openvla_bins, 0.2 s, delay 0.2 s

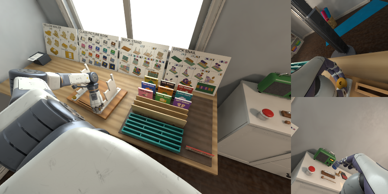R 594 190 323, 32 18 93, 50 -86 0, 96, tips 15 -12 123, 21 106 124, 4 106 125, -13 107 122, -28 104 102. L -325 86 816, 1 61 79, -26 -77 59, 20, tips 16 -29 124, 24 -65 125, 6 -64 125, -10 -42 57, -22 -40 52. Base. Head 37 52. Camera 749, 0 -61 -79

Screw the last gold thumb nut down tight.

128 128 128 128 128 128 255 128 128 128 128 128 128 128 128 128 128 128 128 128 128 128 129 128 128 126 78 63 67 128 128 128 128 128 128 128 128 128 128 128 128 128 128 128 128 128 128 128 128
